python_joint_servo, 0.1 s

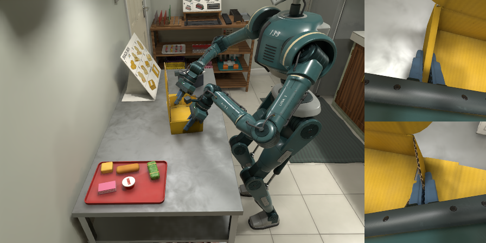R joints 47 44 -72 105 33 -52 41, 522 -127 825, 58 29 -76, 44 -90 0, 2. L joints 41 32 -63 110 20 -85 66, 490 117 836, 56 1 -83, 3 -100 1, 10. Torso joints 398. Base. Camera 562 1042 1533, -5 -81 -58, -100 8 -4
right.servo_j([0.824, 0.768, -1.251, 1.838, 0.570, -0.910, 0.723])
right.gripper.move(0.002)
left.servo_j([0.711, 0.558, -1.108, 1.923, 0.341, -1.480, 1.149])
left.gripper.move(0.010)
torso.move(0.398)
base.move(0.000, 0.000, 0.000)

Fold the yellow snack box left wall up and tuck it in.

right.servo_j([0.811, 0.761, -1.260, 1.820, 0.558, -0.896, 0.723])
right.gripper.move(0.000)
left.servo_j([0.713, 0.553, -1.113, 1.917, 0.342, -1.478, 1.142])
left.gripper.move(0.005)
